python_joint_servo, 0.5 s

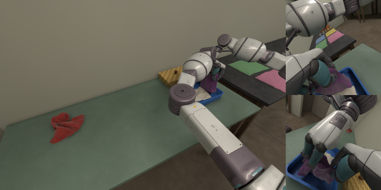R joints 125 62 -77 78 118 -85 -62, 780 -427 170, 0 -3 -100, 18 98 -3, 2, tips 24 48 152, 31 70 154, 6 71 153. L joints 130 -6 -85 67 111 -62 -31, 689 -400 173, -1 -3 -100, 18 98 -3, 0, tips 24 -52 150, 31 -71 154, 6 -71 153. Torso joints 281. Base. Camera 284 514 773, 64 -41 -65, -58 -81 -5
right.servo_j([2.183, 1.087, -1.350, 1.363, 2.064, -1.482, -1.089])
right.gripper.move(0.002)
right.move_thumb(0.024, 0.048, 0.152)
right.move_index(0.031, 0.070, 0.154)
right.move_middle(0.006, 0.071, 0.153)
left.servo_j([2.274, -0.106, -1.483, 1.163, 1.939, -1.080, -0.539])
left.gripper.move(0.000)
left.move_thumb(0.024, -0.052, 0.150)
left.move_index(0.031, -0.071, 0.154)
left.move_middle(0.006, -0.071, 0.153)
torso.move(0.281)
base.move(0.000, 0.000, 0.000)

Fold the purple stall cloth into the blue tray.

right.servo_j([2.180, 1.087, -1.350, 1.365, 2.062, -1.478, -1.090])
right.gripper.move(0.000)
right.move_thumb(0.024, 0.066, 0.144)
right.move_index(0.030, 0.055, 0.148)
right.move_middle(0.006, 0.066, 0.151)
left.servo_j([2.268, -0.105, -1.483, 1.166, 1.934, -1.075, -0.540])
left.move_thumb(0.024, -0.065, 0.145)
left.move_index(0.030, -0.058, 0.149)
left.move_middle(0.006, -0.067, 0.151)
